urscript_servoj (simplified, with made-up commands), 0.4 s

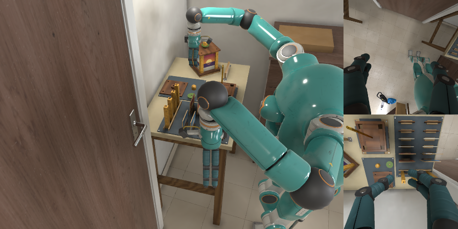R joints 77 86 -43 96 -79 105 133, 450 -387 282, -1 3 -100, 19 98 3, 30, tips 0 -24 146, 12 23 147, -12 23 147. L joints 110 90 -61 98 -65 115 -49, 399 351 416, 0 -1 -100, 0 -100 1, 126, tips 0 75 145, 12 -74 147, -12 -74 147. Torso joints 465. Base. Camera 430 936 1111, 9 -74 -66, -100 -7 -5
right: servoj([1.3412, 1.4952, -0.7485, 1.6837, -1.3852, 1.8382, 2.3225])
right: rq_move(195)
right: set_thumb([0.000, -0.024, 0.146])
right: set_index([0.012, 0.023, 0.147])
right: set_middle([-0.012, 0.023, 0.147])
left: servoj([1.9265, 1.5691, -1.0700, 1.7176, -1.1363, 2.0089, -0.8533])
left: rq_move(0)
left: set_thumb([0.000, 0.075, 0.145])
left: set_index([0.012, -0.074, 0.147])
left: set_middle([-0.012, -0.074, 0.147])
set_torso([0.465])
set_base([0.000, 0.000, 0.0000])

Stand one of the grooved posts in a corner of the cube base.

right: servoj([1.4001, 1.4395, -0.8102, 1.7004, -1.4291, 1.8313, 2.3457])
right: rq_move(196)
left: servoj([1.9250, 1.5691, -1.0704, 1.7178, -1.1362, 2.0074, -0.8536])
set_base([0.000, 0.000, -0.0001])
